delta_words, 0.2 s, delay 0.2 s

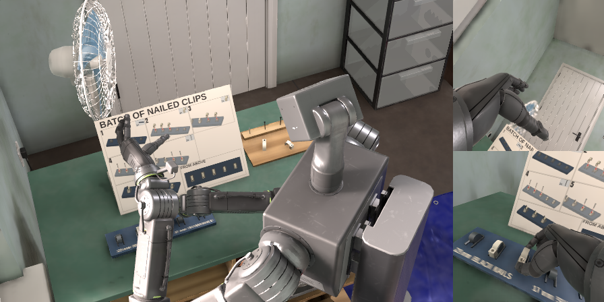R -261 1504 1169, -46 87 -18, -36 0 93, 19, tips 14 17 104, 13 59 105, 5 37 53, -9 36 47, -18 35 43. L -229 1024 1063, 25 5 97, 89 38 -25, 81, tips 13 10 103, 18 -89 104, 3 -89 105, -11 -90 102, -24 -88 86. Base. Camera 1550, -3 72 69, 100 4 0

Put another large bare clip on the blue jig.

R down 10 tipaway 0 close 15t501511498i501489498m500500500r500500500l500500500 L right 0 tipaway 0 B500500500
